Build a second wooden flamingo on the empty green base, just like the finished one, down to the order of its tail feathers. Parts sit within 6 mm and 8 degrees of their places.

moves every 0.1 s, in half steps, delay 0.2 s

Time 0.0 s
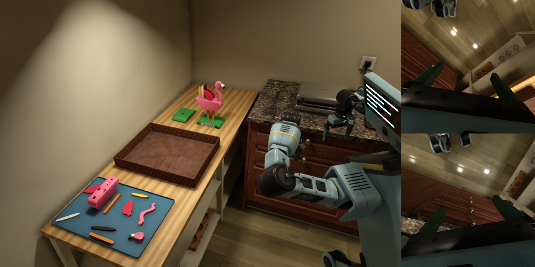C534 R655707533500600500402500481110e729669538 L581710495500600500402500479110e554670424

hold
R500496500 L500496500
R500486500e497502503 L500486500e501486497
R501474497e494498505 L501474497e503470497
R499462498e495486502 L501462497e504458494
R500454500e493476499 L500454500e506450495
R500448500e494472496 L500448500e506448495
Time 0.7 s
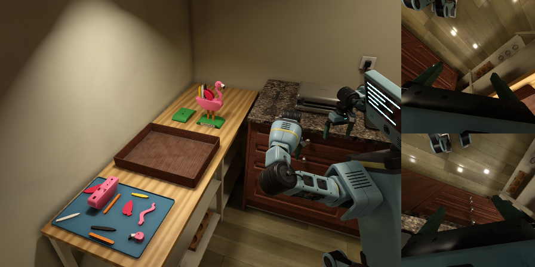C534 R655703533500600500402500481110e729668539 L581705494500600500402500479110e554666423

R500452500e496470495 L500452500502500499500e505452496
R500456500502500499500e496466495 L500456500e505452496
R500454500e498464495 L500454500e505450498
R500454500e498464495 L500454500e505450498
R500456500e498464495 L500456500e504452498
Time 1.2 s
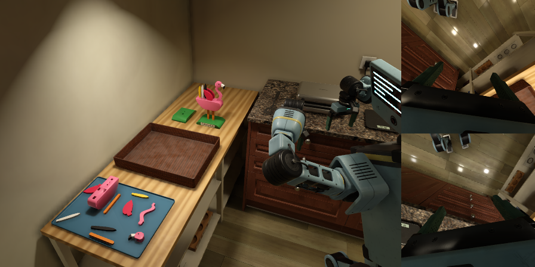C534 R655688533500600500402500481110e727658537 L581691494500600501402500479110e556650422

R500458500e500464496 L500458500e504452498
R500456500e499462494 L500456500e504450498
R500454500e499460494 L500454500e504450498
R499456498e499460494 L500456500e504450498
R500458500e499462494 L500456500e504450498
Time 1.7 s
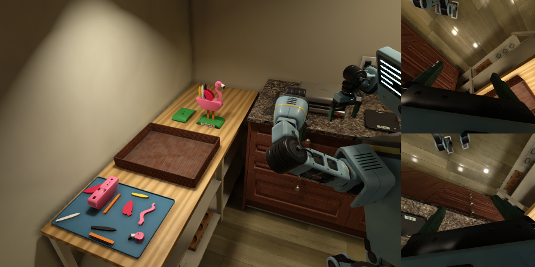C534 R655676533500600500402500481110e726648536 L581678494500600501402500479110e557637421

R500458500e499462494 L500456500e504448498
R500462500e501464493 L501462502e504448498
R501472502e502470495 L501474502e500452500
R499488503498500501500 L498486501498500501500
R499500503 L498498501
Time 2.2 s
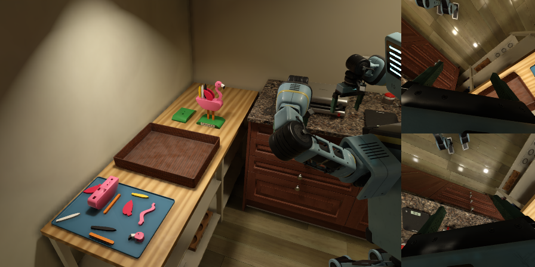C534 R655665533500600501402500481110e726638534 L581668494500600501402500479110e558623421

hold
L500496500
hold
hold
hold
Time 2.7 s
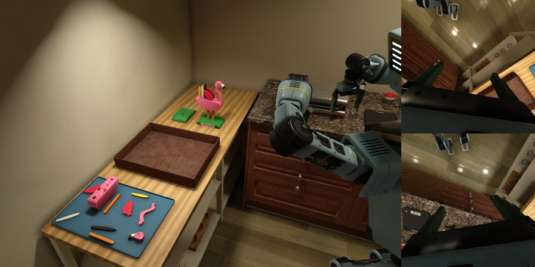C534 R655666533499600500402499481110e726638534 L581668495500600500402500479110e558622421

L496502500500498500500
L489504500502496499500
L478510501506494499500
L470516502509492500500
L465522505511490500500
L462528508513488499500
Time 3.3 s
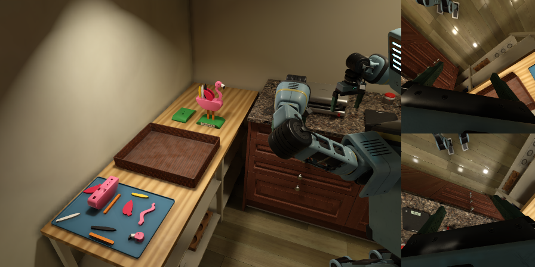C534 R655666533499600500402499481110e726638534 L578669495500600502403500477110e557625420

L462536513513488499500e474568490
L464544518513488499500e473576499
L468548527514488498500e475580509
L477552537514490498500e477586517
L490552546515494500500e480588529
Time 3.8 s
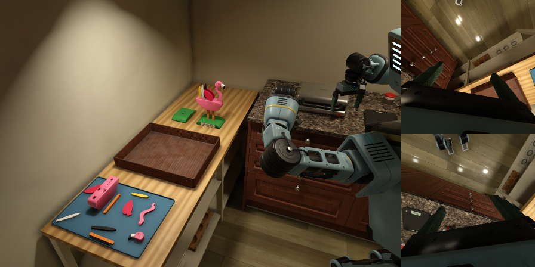C534 R655665533499600500402499481110e726638534 L568678497500599513406505467110e550641417

L501550556516498502500e482582543
L514544566517500503500e489578558
L527538574516502506500e494572569
L538528579517504508500e500560577
L548516582519506507500e505550579
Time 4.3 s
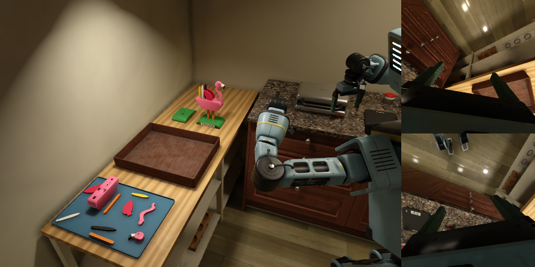C534 R655665533499600500402499481110e726638534 L567693512499596528407510463110e545668430

L554508581519508509500e509538579
L559500577518510511500e514524579
L560490570518510511500e517514576
L558484561518510511500e518508569
L553486550516508510500e516504559
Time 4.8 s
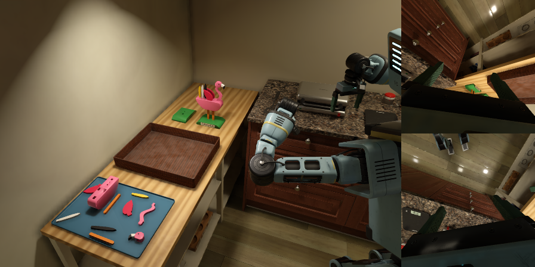C534 R655665533499600500402499481110e726638534 L580696534493590543404506471110e548677452

L546484543513508509500e516498550
L536484532510506508500e513496538
L525488522509504505500e510496526
L516496510e504498514
L506496504
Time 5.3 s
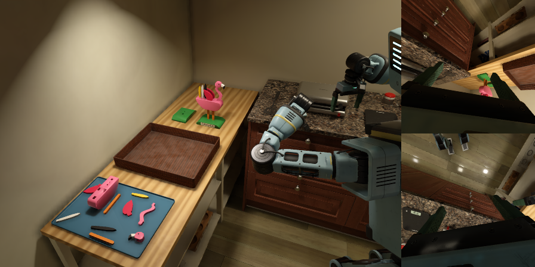C534 R655665533499600500402499481110e726638534 L592692546489584553402501478110e551677463

hold
hold
hold
B501501501
B503504502
L498500501 B504507504
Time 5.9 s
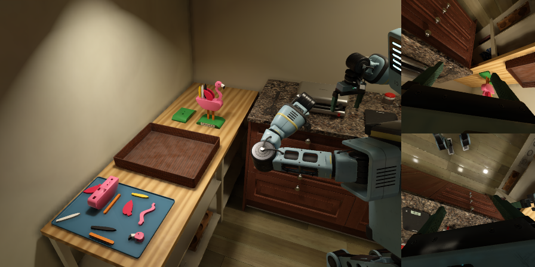C534 R655665533499600500402499481110e726638534 L594692547489583555402500479110e552676465

B506509505
B508512507
B510514508
B511517510
B513519511
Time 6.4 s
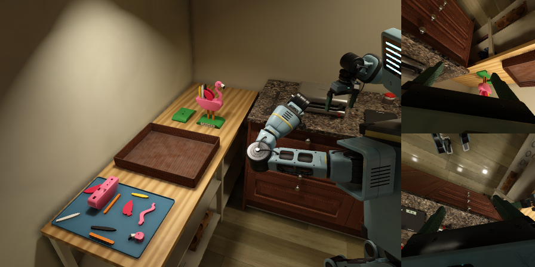C534 R647665535499600500402499478110e718638537 L585691547487583555403500477110e545676465

B515522513
B516524514
B517526515
B519528516
B520530518
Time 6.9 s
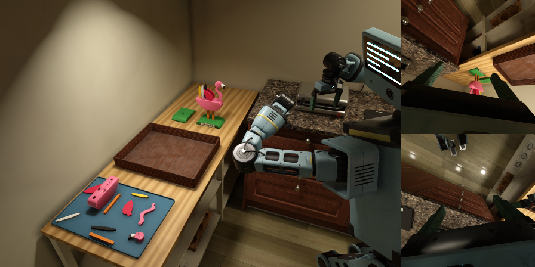C534 R630666538499600500403499474110e703638542 L569692547485583554404500473110e534676463

B521532519
B522534520
B523536520
B524537521
B525537522
